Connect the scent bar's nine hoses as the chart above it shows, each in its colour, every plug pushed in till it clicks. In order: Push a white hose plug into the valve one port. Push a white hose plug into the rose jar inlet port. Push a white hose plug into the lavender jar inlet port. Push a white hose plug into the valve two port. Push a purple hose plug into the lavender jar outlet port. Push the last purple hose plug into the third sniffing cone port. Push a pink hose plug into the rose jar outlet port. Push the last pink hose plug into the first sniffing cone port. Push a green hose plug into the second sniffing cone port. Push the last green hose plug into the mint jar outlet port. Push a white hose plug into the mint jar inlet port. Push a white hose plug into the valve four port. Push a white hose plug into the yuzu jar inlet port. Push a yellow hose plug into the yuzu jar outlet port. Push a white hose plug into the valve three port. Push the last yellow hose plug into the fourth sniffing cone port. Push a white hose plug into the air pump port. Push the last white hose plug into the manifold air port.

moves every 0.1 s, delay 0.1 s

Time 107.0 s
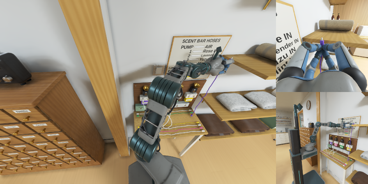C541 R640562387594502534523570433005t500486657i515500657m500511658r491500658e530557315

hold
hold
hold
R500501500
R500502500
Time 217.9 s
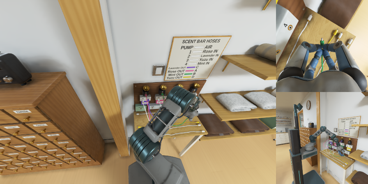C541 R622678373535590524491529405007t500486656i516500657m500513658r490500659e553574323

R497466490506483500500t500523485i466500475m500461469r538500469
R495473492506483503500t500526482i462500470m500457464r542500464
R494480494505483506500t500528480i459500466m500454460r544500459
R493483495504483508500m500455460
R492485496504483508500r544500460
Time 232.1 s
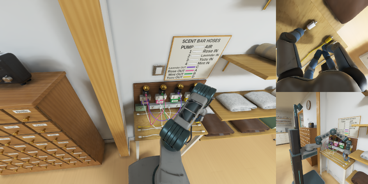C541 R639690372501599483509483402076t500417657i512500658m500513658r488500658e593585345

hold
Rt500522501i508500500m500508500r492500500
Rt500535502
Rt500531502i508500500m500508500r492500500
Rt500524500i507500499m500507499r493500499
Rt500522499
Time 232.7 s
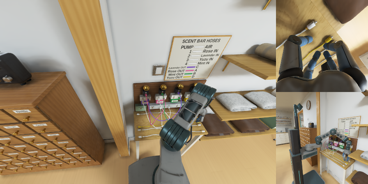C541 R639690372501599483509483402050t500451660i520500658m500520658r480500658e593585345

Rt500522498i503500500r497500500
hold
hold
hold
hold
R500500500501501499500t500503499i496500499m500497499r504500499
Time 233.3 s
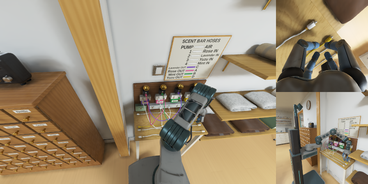C541 R639690372501599483509483402030t500475658i524500658m500524657r476500658e593585345

R499499501502503498500t500506498i491500497m500492497r509500497
R498498501505506497500t500501500i499500500m500499500r501500500
R498498502507509496500i502500501
R498497503509511495500
R497497504510513493500
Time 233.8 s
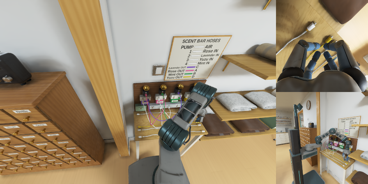C541 R638689373504599489501489401024t500478657i521500657m500521656r479500657e591582343

R496496504510513492500i501500500
R496496505510513492500r499500500
R497497506510513491500
R498498506509513491500
R498498507508513491500
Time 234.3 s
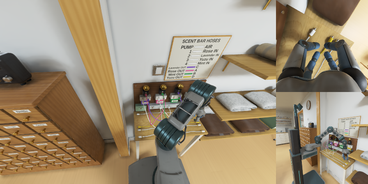C541 R637688376517598505477509403026t500477657i523500657m500523657r477500657e583576339

R498499508507514492500
R498501511505515494500
R498503514503516496500
R498505517501517498500
R498506517500518499500
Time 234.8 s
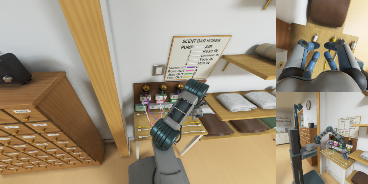C541 R636688381531595509454523414026t500477657i523500657m500523657r477500657e577576341

R499506517500516500500e495520517
R500505514500514500500e488528512
R500503509499510500500e487528508
R499501505500506500500e489523503
R501501502e494513500
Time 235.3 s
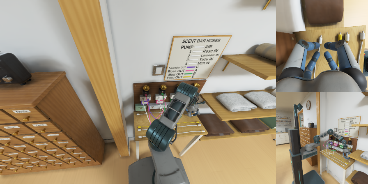C542 R636690389533595500433523430026t500477657i523500657m500523657r477500657e572588348

hold
R500500501
hold
hold
hold
R501501500500501501500e501504500
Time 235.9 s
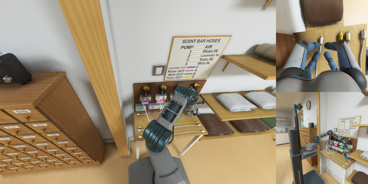C541 R636691390533595499431523431026t500477657i523500657m500523657r477500657e571591348

R502503501500503501500e498513500
R504506503501505502500e498525500
R505509503502506504500e498538497
R507511502502506505500
R506512502502505505500
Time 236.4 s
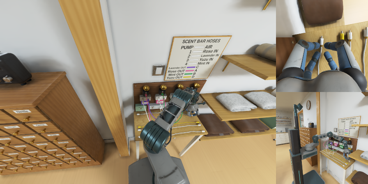C541 R638693390529596499426522436026t500477657i523500657m500523657r477500657e570602348

R505510502502503504500e502537497
R502508501501501503500e500531497
R500505500500500502500
R501504500
Rm500501501e502506499
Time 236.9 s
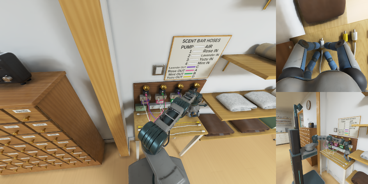C541 R639697391522597500422518440025t500477657i523500657m500522657r478500657e572615347

Rr499500501
R501503500500501500500m500502502r498500501
hold
hold
Rt500505500i495500500m500497501r504500500
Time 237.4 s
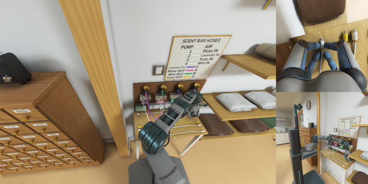C541 R639697391522598500422517440025t500477657i523500657m500521657r478500657e572615347

hold
Rt500505500i495500500m500496501r505500500
Rt500505500i495500500m500496500r505500500
Rt500505500i495500500m500496500r504500500
Rt500501500i499500500m500496501r504500501
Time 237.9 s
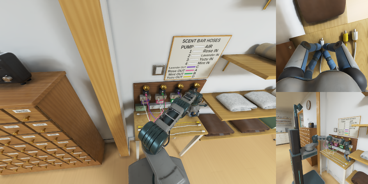C541 R639697391522598500422517440012t500484658i517500658m500515657r484500657e572615347

Rm500496500r504500500
Rt500499499i501500499m500496500r505500500
Rm500495500r506500500
Rm500495500
Rm500494499r507500499
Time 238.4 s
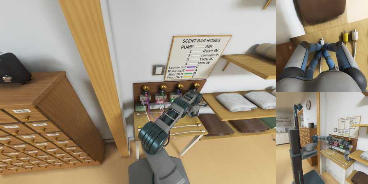C541 R639697391522598500422518440010t500483657i517500657m500512658r487500659e572615347

Rm500492498r503500498
Rm500495498r505500498
Rt500508496i487500494m500483490r518500490
Rt500517491i474500485m500471480r531500480
Rt500521487i468500478m500463471r539500471
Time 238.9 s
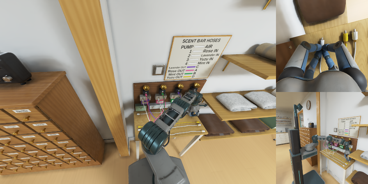C541 R639697391522598500422517440006t500485656i515500656m500511659r489500659e572615347

Rt500522486i468500477m500463471r539500470
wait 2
R500502499
R500500499499500499500
R499497499499499498500
R497492500499498496500
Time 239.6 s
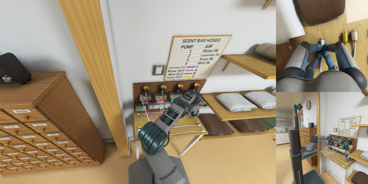C541 R639697391523597500422518440005t500485656i515500656m500510658r490500659e571615346

R496487500499498493500
R495486499499497492500
R495487499499496492500
R496489499499497493500
R497493499499498494500
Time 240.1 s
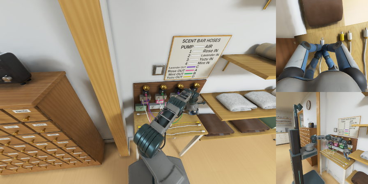C541 R637690391534594500428527436005t500485656i515500656m500510658r490500659e564612345

R499496499
hold
hold
hold
hold
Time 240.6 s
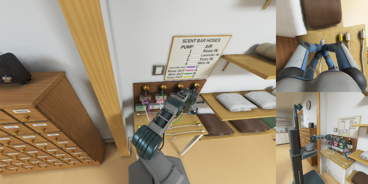C541 R637689390538592500430529435005t500485656i515500656m500510658r490500659e561611345

hold
R499497499500498499500t500526482i461500469m500457462r544500462e496503498
R499493497499496497500t500528481i460500467m500456460r545500460e493500495
R498485494499494494500t500528480r545500459
R497479491499491491500m500456459
R496471489499489489500
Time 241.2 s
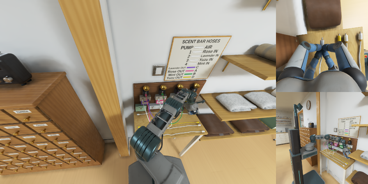C542 R637687389542591501435531431005t500485656i515500656m500509658r490500658e558611342

R497466488499488488500
R498461490499490486500
R499457493500492484500
R499453496502494483500
R501449498503495482500
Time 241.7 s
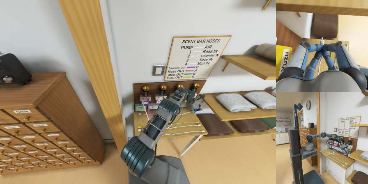C541 R636667384561578511458544420005t500485656i515500656m500509658r490500658e546601330

R502447499504496482500e482487481
R502446500504497482500e484492483
R503447500504497482500e487491485
R504447500504497483500e490488487
R505449499504497483500e492491486
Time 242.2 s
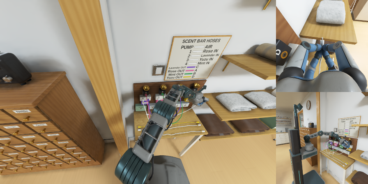C541 R637638384582553522482560422005t500485656i515500656m500509658r490500658e537594320

R505448499505497483500e494493486
R506447498505497484500
R507447498505497484500
R507448499505497485500
R507450500505497486500
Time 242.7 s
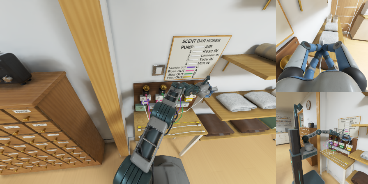C541 R641610383592525530505568427005t500485656i515500656m500509658r490500658e534589313

R507452500504498488500
R506456500503499491500e502496499
R504459501502499494500e502496501
R503463500501499496500
R503469500501500497500
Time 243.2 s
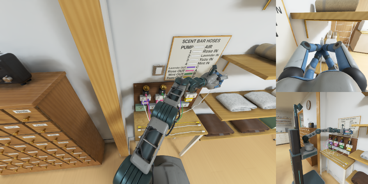C541 R644585384594506534520570432005t500485656i515500656m500509658r490500658e535586311

R502475501501500497500
R501482501
R500486500
R500488500
R500490501
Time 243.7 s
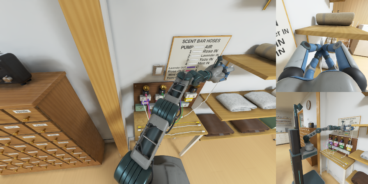C541 R645572384594502534523570433005t500485656i515500656m500509658r490500658e535582312

R500490500
R499491499
R497492499
R495493500
R494493500
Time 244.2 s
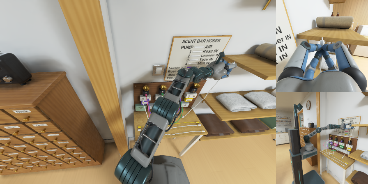C541 R644567384594502534523570433005t500485656i515500656m500509658r490500658e535581313

R494494499
R494494499
R494495500
R494496501
R496497500
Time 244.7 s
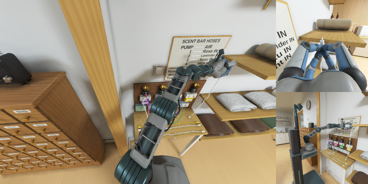C541 R641564383594502534523570433005t500485656i515500656m500509658r490500658e533579312

R497498499
R497498499
hold
R499499500
hold
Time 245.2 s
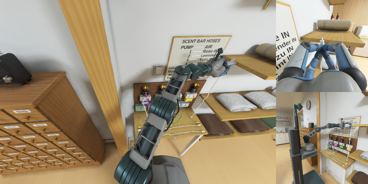C541 R639563383594502534523570433005t500485656i515500656m500509658r491500658e532578312

hold
hold
hold
hold
hold
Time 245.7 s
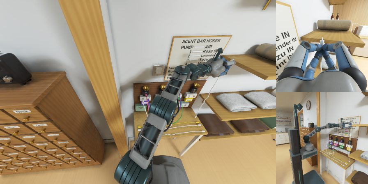C541 R639563383594502534523570433005t500485656i515500656m500509658r491500658e532578312

hold
hold
hold
hold
hold
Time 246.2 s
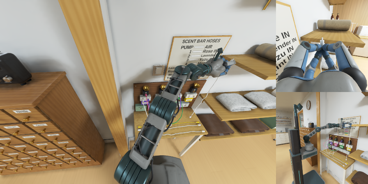C541 R639563383594502534523570433005t500485656i515500656m500509658r491500658e532578312

hold
R497504499500499501500
R493509498499499503500
R486518497498497505500
R479526497497495507500
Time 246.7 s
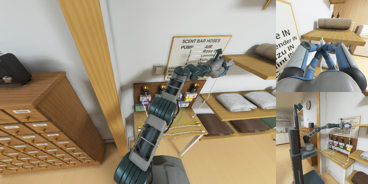C541 R638564383594504535523570433005t500485656i515500656m500509658r491500658e531578310

R470531495496493509500
R463532493496491510500e485479462
R458532493495489510500e483470460
R457530493495488509500e482467463
R456528493494488509500e482470467
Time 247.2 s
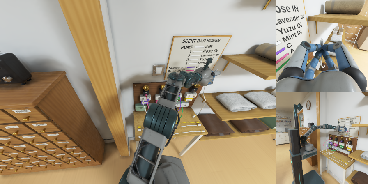C541 R621580381586520548522569431005t500485656i515500656m500509658r491500658e524569293

R456528494493487510500e483475470
R457527494493487510500e484479474
R459526494493487509500e484482478
R461524494492486508500e485485481
R462523495491484508500e486488485
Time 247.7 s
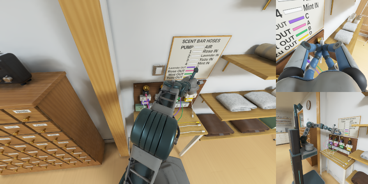C541 R597596377569538562528565430005t500485656i515500656m500509658r491500658e516557277

R465521495491484508500e488491488
R466521495491484508500e489494492
R468520495490484507500e491495497
R470520496489484506500e493497502
R478521497488485505500e498498508
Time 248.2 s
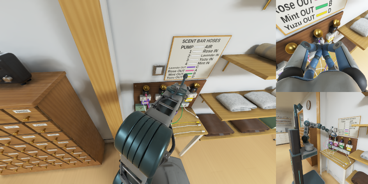C541 R578608374544556571540558429004t500485656i515500656m500509658r491500658e509552271

R486521497488485504500e502500514
R497521498487486502500e507501520
R505522499486487500500e511501524
R510522500486488498500e514501527
R512522500487488497500e515502526
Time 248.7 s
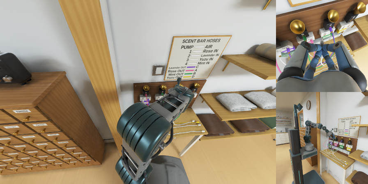C541 R571620372524573564556544429004t500485656i515500656m500509658r491500658e510552278

R512523500487488496500e515503524
R512524501487489494500
R514525503489492491500
R515527505491494488500
R515529506493496484500
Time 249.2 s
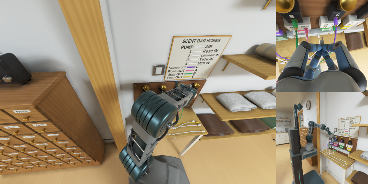C541 R577633372521584550572521434004t500485656i515500656m500509658r491500658e518553290

R515529507495498483500
R513525510497499484500
R511520513498499487500
R506514516498500491500
R502507516499500495500
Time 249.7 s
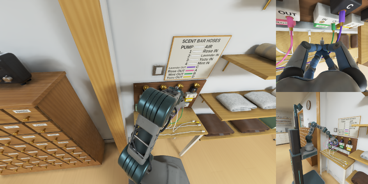C541 R585646376540581544578496437004t500485656i515500656m500509658r491500658e521557299

R500502513
R500500508
R500500504
hold
hold
